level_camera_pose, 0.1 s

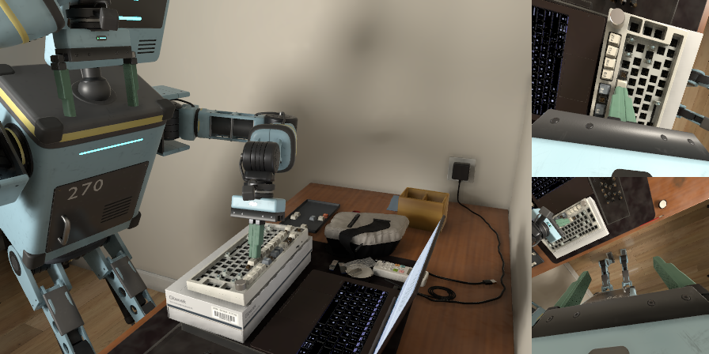R -281 103 737, 1 100 0, -61 0 -79, 110. L -35 448 843, -9 95 -30, -89 6 46, 0. Base. Camera 1319, -1 31 95, 100 2 0
R430526434501600500439500421110 L491612461491595470411506546000 B500500500

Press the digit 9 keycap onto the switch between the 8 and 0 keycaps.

L491615460
